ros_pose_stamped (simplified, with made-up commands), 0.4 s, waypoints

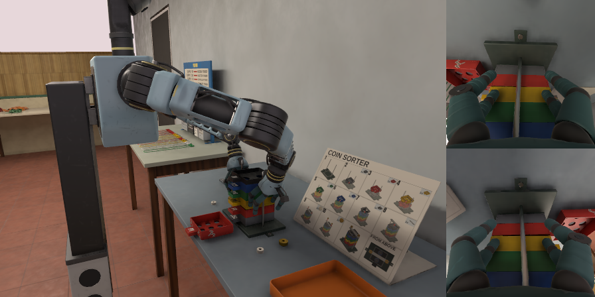R 473 -86 94, -3 42 -91, -100 0 3, 75, tips 19 -46 131, 19 45 131, -19 46 131, -19 -45 131. L 473 87 93, -3 -47 -88, 100 0 -3, 75, tips 19 46 131, 19 -46 131, -19 -46 131, -19 45 131. Base. Camera -62 -978 567, 38 89 -25, 92 -40 -2
right_pose: {position: {x: 0.4731, y: -0.0864, z: 0.0943}, orientation: {x: -0.688, y: 0.693, z: 0.162, w: 0.142}}
right_gripper: {position: 0.0747}
right_thumb: {thumb_x: 0.0187, thumb_y: -0.0455, thumb_z: 0.1312}
right_index: {index_x: 0.0186, index_y: 0.0454, index_z: 0.1313}
right_middle: {middle_x: -0.0186, middle_y: 0.0458, middle_z: 0.1310}
right_ring: {ring_x: -0.0186, ring_y: -0.0453, ring_z: 0.1312}
left_pose: {position: {x: 0.4733, y: 0.0873, z: 0.0926}, orientation: {x: 0.682, y: 0.689, z: -0.183, w: 0.161}}
left_gripper: {position: 0.0752}
left_thumb: {thumb_x: 0.0186, thumb_y: 0.0457, thumb_z: 0.1310}
left_index: {index_x: 0.0186, index_y: -0.0457, index_z: 0.1309}
left_middle: {middle_x: -0.0186, middle_y: -0.0456, middle_z: 0.1310}
left_ring: {ring_x: -0.0186, ring_y: 0.0453, ring_z: 0.1313}
base: {forward: 0.0000, left: 0.0000, turn_left: 0.000}

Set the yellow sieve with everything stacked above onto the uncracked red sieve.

right_pose: {position: {x: 0.4724, y: -0.0783, z: 0.0898}, orientation: {x: -0.691, y: 0.685, z: 0.166, w: 0.161}}
right_gripper: {position: 0.0753}
right_thumb: {thumb_x: 0.0187, thumb_y: -0.0461, thumb_z: 0.1309}
right_index: {index_x: 0.0186, index_y: 0.0458, index_z: 0.1308}
right_middle: {middle_x: -0.0186, middle_y: 0.0454, middle_z: 0.1313}
right_ring: {ring_x: -0.0186, ring_y: -0.0454, ring_z: 0.1316}
left_pose: {position: {x: 0.4722, y: 0.0803, z: 0.0907}, orientation: {x: 0.685, y: 0.689, z: -0.169, w: 0.164}}
left_gripper: {position: 0.0756}
left_thumb: {thumb_x: 0.0186, thumb_y: 0.0458, thumb_z: 0.1310}
left_index: {index_x: 0.0186, index_y: -0.0460, index_z: 0.1308}
left_middle: {middle_x: -0.0186, middle_y: -0.0475, middle_z: 0.1316}
left_ring: {ring_x: -0.0186, ring_y: 0.0483, ring_z: 0.1314}
